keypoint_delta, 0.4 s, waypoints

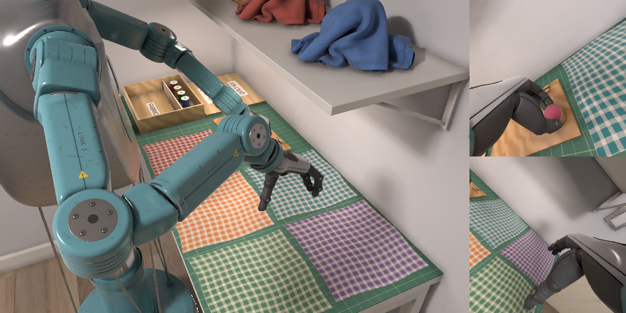R 88 557 607, 0 100 0, 91 0 41, 96, tips 15 -12 123, 21 106 124, 4 106 125. L 48 743 1069, 0 100 0, -78 0 -62, 33, tips 16 -21 125, 21 -69 125, 4 -69 126. Base. Camera 1587, -2 59 80, 100 4 0

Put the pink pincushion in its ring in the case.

L500487501511500509488500490t500490498i500505499m500505499
